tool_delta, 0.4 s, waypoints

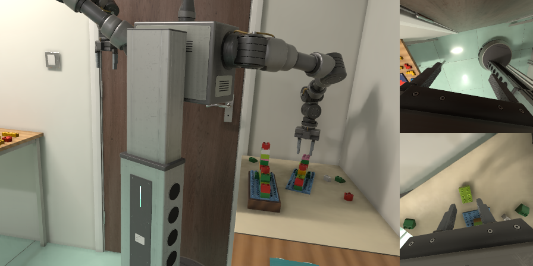R 537 418 1405, 0 100 0, 90 0 -43, 47. L -463 70 1542, 0 100 0, 84 0 -55, 110. Base. Camera 496, 1 24 97, 100 -6 0

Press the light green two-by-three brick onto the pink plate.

R505499515500501500500 L500499500 B500500500
